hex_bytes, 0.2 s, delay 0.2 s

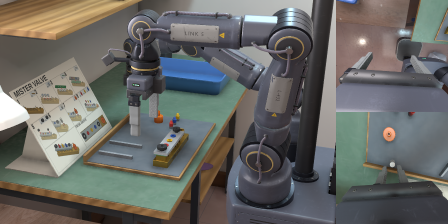R -109 744 1994, 0 100 -1, 2 -1 -100, 29. L -45 496 1214, 0 100 0, 31 0 95, 110. Base. Camera 1630, 1 36 93, 100 -2 0

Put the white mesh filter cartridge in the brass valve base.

8008008D8800800800BD3800800800800800800000800800800
